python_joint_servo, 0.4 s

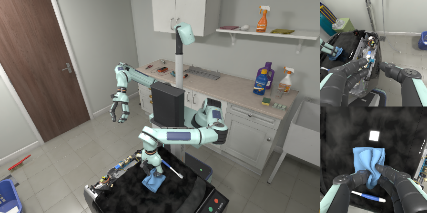R joints -33 -66 100 77 35 122 0, -557 -228 1026, 1 4 -100, -12 99 4, 3, tips 0 -15 177, 15 11 179, -15 10 179. L joints -51 -46 82 113 57 78 17, -497 140 1189, -55 -29 -79, -28 95 -15, 30, tips 0 27 176, 15 -25 178, -15 -26 178. Torso joints 538. Camera -961 -733 1869, 59 60 -54, 69 -73 -6
right.servo_j([-0.568, -1.144, 1.749, 1.343, 0.606, 2.130, 0.003])
right.gripper.move(0.003)
right.move_thumb(0.000, -0.015, 0.177)
right.move_index(0.015, 0.011, 0.179)
right.move_middle(-0.015, 0.010, 0.179)
left.servo_j([-0.897, -0.809, 1.427, 1.977, 0.986, 1.359, 0.298])
left.gripper.move(0.030)
left.move_thumb(0.000, 0.027, 0.176)
left.move_index(0.015, -0.025, 0.178)
left.move_middle(-0.015, -0.026, 0.178)
torso.move(0.538)

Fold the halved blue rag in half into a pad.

right.gripper.move(0.025)
right.move_thumb(0.000, -0.024, 0.177)
right.move_index(0.015, 0.023, 0.178)
right.move_middle(-0.015, 0.022, 0.178)
left.move_thumb(0.000, 0.027, 0.177)
left.move_middle(-0.015, -0.025, 0.178)
